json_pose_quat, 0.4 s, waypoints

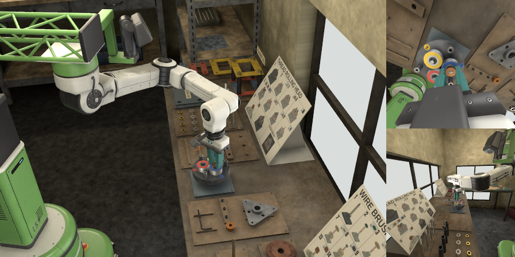R 753 71 921, 0 0 -100, 84 -54 0, 25. Base. Camera 944 -1155 1962, -17 80 -58, 98 18 -5
{"arm": {"position": [0.753, 0.071, 0.921], "rotation": [0.001, -0.877, -0.480, 0.000], "gripper": 0.025}, "base": [0.000, 0.000, 0.000]}

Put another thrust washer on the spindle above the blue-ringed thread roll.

{"arm": {"position": [0.753, 0.071, 0.910], "rotation": [0.001, -0.877, -0.480, -0.001], "gripper": 0.000}}
